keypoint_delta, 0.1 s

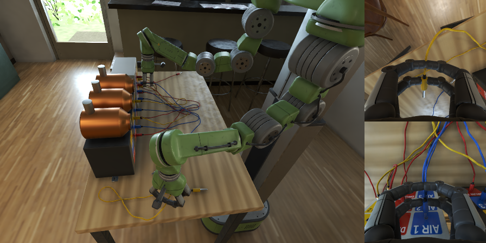R -156 545 920, -3 100 0, 12 0 -99, 0, tips 19 -6 129, 18 3 129, -18 11 129, -18 -12 129. L -4 579 286, 2 100 3, -93 0 37, 0, tips 18 6 130, 18 -5 130, -18 -13 128, -18 10 128. Base. Camera 672, 4 66 75, 100 -6 0

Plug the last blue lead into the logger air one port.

R495501500499500504500499495t500519485i500472475m500471477r500529478 L500500500t500481484i500530474m500529479r500471477 B500500500
